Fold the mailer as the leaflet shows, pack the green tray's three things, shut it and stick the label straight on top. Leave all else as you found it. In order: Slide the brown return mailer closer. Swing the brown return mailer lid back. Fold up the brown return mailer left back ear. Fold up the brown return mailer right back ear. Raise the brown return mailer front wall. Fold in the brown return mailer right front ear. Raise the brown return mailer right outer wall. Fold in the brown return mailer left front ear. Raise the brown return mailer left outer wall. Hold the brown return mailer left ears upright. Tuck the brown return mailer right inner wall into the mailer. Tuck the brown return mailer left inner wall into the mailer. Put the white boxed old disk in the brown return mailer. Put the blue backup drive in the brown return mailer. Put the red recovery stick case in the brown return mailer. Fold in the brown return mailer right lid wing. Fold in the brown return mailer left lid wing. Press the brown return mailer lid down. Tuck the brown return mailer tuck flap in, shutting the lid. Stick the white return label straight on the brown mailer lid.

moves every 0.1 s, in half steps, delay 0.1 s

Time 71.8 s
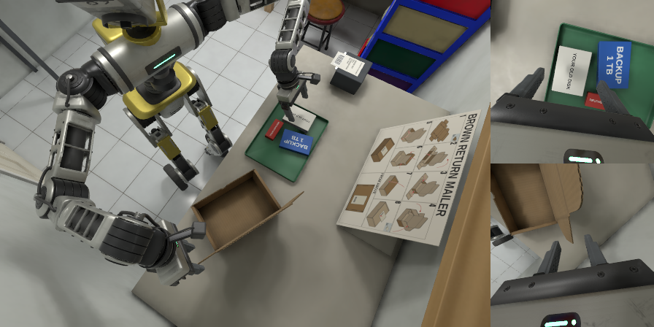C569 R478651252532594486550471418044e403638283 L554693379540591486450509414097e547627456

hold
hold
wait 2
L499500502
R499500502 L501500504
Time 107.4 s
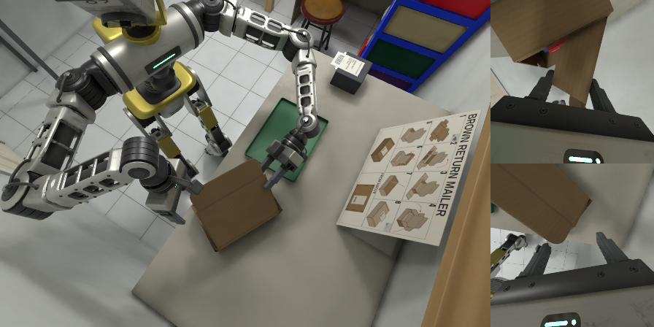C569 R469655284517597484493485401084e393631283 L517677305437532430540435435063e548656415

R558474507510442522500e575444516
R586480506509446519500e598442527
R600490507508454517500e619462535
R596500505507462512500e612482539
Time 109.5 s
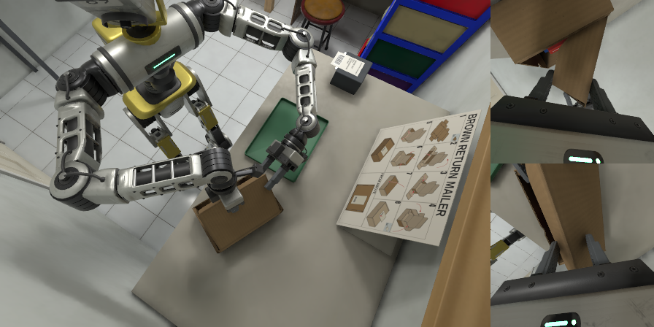C569 R495674290508599487550485415049e419627287 L517677304438532429540435436063e548656416

hold
hold
hold
L505500506
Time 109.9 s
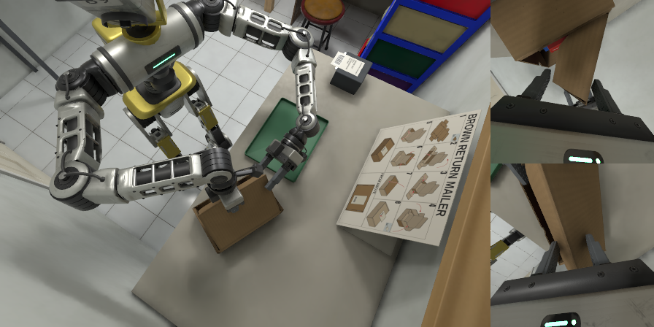C569 R495674290508599487550485415049e419627287 L517677305437532429540434436076e548656416

L515494519
L528486531
L537482536
R499508498494500498500 L542480535
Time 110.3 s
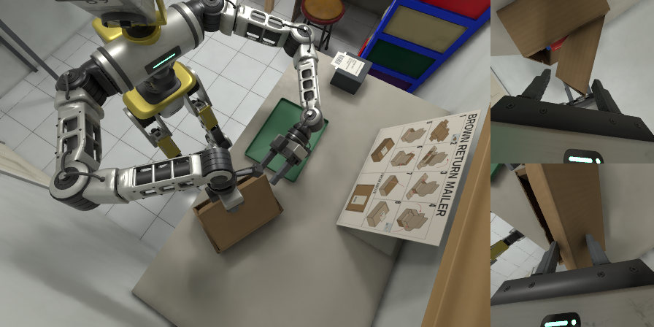C569 R495674290508599487550485415049e419627287 L521675310437532429540435436076e549655419

R495520503484498491500 L542478533
R491530508473498484500 L541482537500502492500
R491534510470498483500 L535496550502506473500
R491534508470498483500 L531508563501510454470
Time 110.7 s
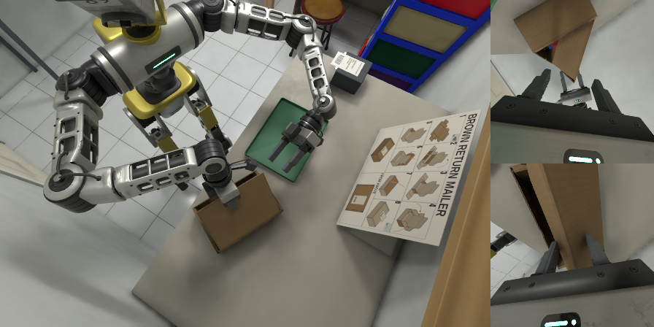C569 R494677291516595474549470418049e416627286 L530671318438535429536433435076e551652426

R493534508472500483500 L534514575500512444500
R494536507472500481500 L537514580501514440500
R494536507472500481500 L540512583502514438500
R493532508 L540512585502516438500
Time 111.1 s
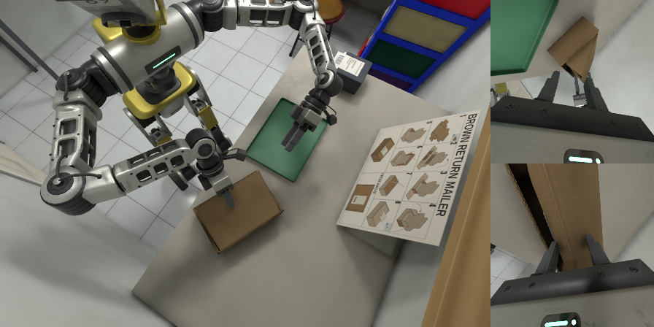C569 R493684293528585455545447428050e414629285 L537674334451558435500425434046e552645439

R490526512516500511500 L541512589503520438500
R489520516542500527507 L542512592507524442500
R489516517555502533500 L543510594508528444500
R489516517555502533514 L545510596509530446500
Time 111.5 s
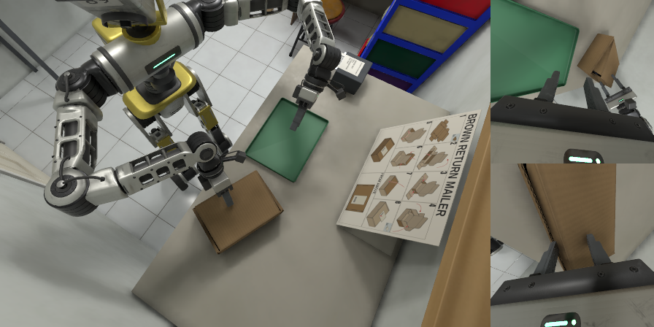C569 R491688296520593468549462421058e414632285 L546676353472577442458436435046e549640454

R492518514550500529500 L546508599509534446500
R495520509539500524503 L545508601511536447500
R496522505521500513500 L545508603513538450500
R499520502507500504500 L547508603512540451500
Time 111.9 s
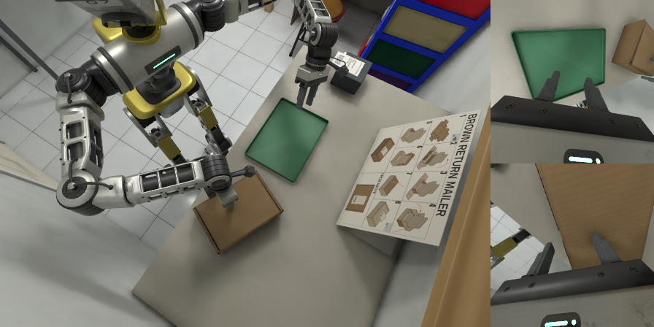C569 R489692298501600498552498415070e417635286 L556678374492588453423465447046e543639468

R499514502 L546506605512542453500
R499498502 L546506605512542453500
R499470502e498476501 L547506603512542453500
R498444493503500497500e488470499 L547506603512542453500
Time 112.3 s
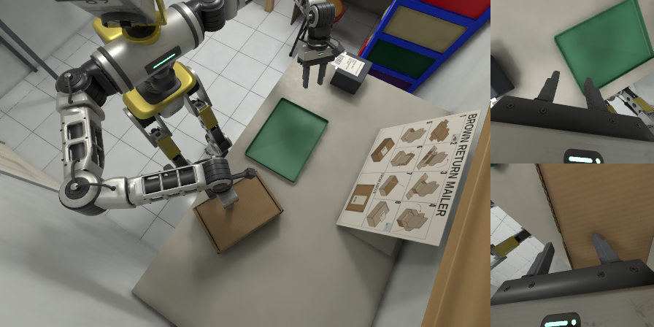C569 R489693299501600500552499415070e418636286 L566679397511591460404499472046e533639483

R491434472508500486500 L547504603514542452500e431504559
R486448450519500472462 L546502599517540451500
R479472429524500461500 L543502594519536449500e428508548
R476490418528500454500 L544500592520534447500
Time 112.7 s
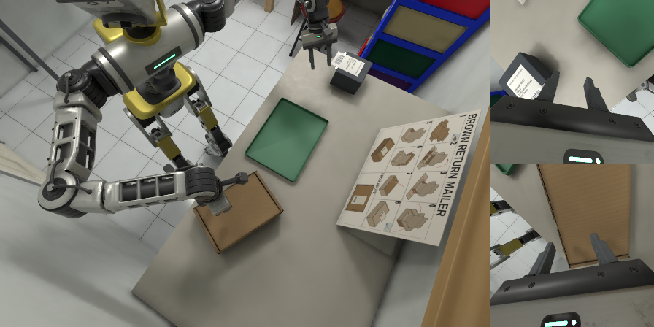C569 R487681292515599509552500415049e410633284 L576680418531587463406535503046e518639495

R475498414529500452500 L544500592520532447500
R476498418528500456500e448526499 L541500587519530449500e427510529
R479496431523500463500e449526504 L538500578517526455500e436518521
R485496452515500471500 L529500558515520465500e455514512
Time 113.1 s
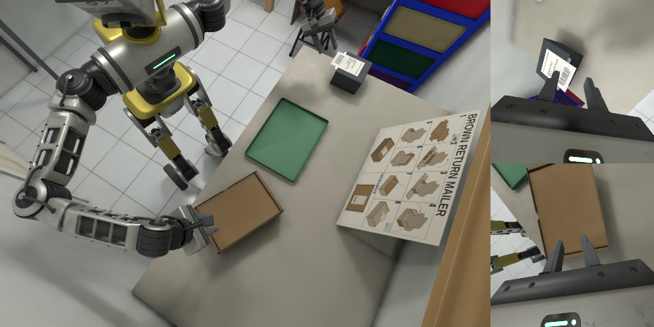C569 R482680274545585528552500415032e391640283 L585680437554576464429564529046e502640503

R493500475506500485500 L514500531508512481500e475502507
Le491498504
L502502501
R499498502500500500500
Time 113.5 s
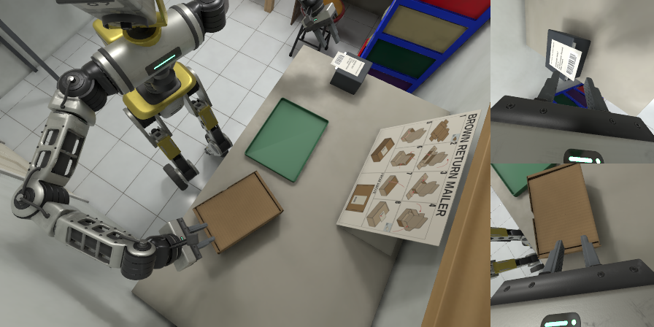C569 R480680269553579531552499415032e387644283 L588680443560571463440571537046e495642505

hold
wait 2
L501502498
hold
hold
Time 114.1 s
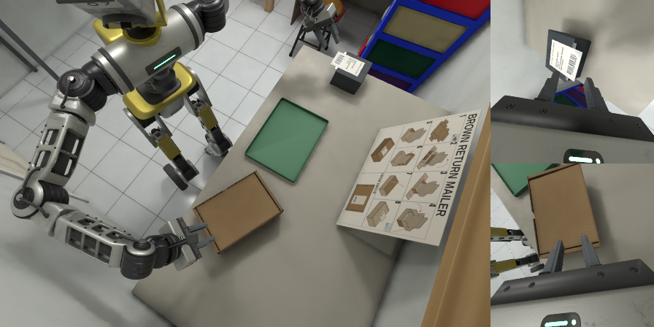C569 R480680269553579532552499415032e386644283 L588680443560571463439571537046e496642505

hold
L515520490
L531540480
L536546477
L531538480
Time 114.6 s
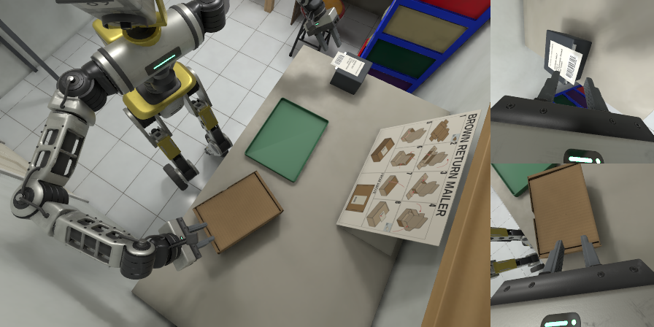C569 R480680269553579532552499415032e386644283 L591684441560571463439570537046e500642504

L526532483
L523528486
L515516492
hold
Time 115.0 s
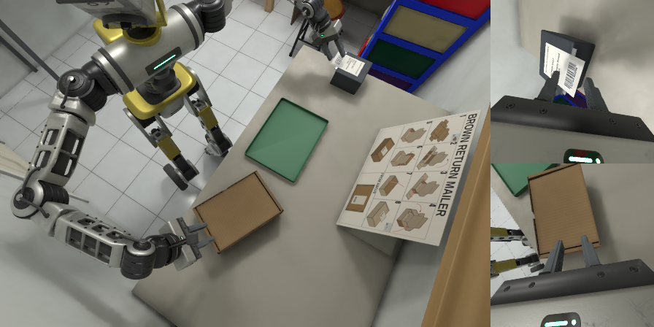C569 R480680269553579532552499415032e386644283 L597691437560571463439571537046e507642501

hold
L499500502500500500467
hold
hold
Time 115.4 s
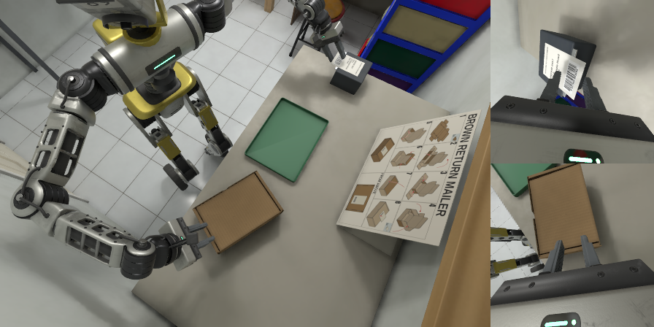C569 R480680269553579532552499415032e386644283 L597692437560571463439571537025e508642501

hold
hold
hold
L500500500500500500497
L500500500500500500497
